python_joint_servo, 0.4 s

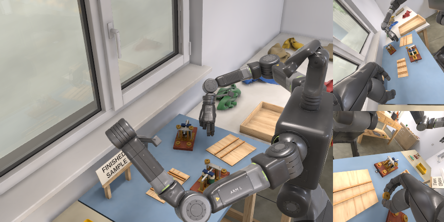R joints 86 48 -100 89 125 -66 -80, 427 -177 113, 0 0 -100, -34 94 0, 16, tips 16 29 125, 24 61 125, 6 61 125, -10 43 56, -22 41 51. L joints 68 53 -22 78 97 -114 -49, 449 379 344, 0 -1 -100, -26 97 -1, 17, tips 15 -24 124, 15 -69 126, 7 -43 74, -10 -40 66, -21 -40 59. Torso joints 369. Base. Camera -118 1156 1167, 43 -72 -54, -87 -49 -4
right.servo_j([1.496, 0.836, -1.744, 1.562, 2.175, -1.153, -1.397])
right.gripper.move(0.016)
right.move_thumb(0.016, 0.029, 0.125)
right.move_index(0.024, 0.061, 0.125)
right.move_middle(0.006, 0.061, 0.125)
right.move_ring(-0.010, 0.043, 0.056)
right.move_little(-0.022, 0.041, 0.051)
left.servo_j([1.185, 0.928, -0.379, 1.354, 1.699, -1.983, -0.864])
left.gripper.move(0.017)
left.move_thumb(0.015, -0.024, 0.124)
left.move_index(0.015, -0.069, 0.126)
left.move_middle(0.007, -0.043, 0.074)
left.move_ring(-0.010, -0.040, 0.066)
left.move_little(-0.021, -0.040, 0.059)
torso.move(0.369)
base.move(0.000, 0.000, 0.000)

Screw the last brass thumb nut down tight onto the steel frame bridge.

right.servo_j([1.520, 0.716, -1.756, 1.570, 2.195, -1.273, -1.541])
right.gripper.move(0.002)
right.move_thumb(0.019, 0.053, 0.117)
right.move_index(0.022, 0.050, 0.122)
right.move_middle(0.006, 0.050, 0.120)
right.move_little(-0.021, 0.041, 0.051)
left.servo_j([1.191, 0.927, -0.379, 1.352, 1.700, -1.986, -0.861])
left.move_index(0.015, -0.068, 0.126)
left.move_middle(0.006, -0.043, 0.073)
left.move_ring(-0.010, -0.040, 0.065)
torso.move(0.367)
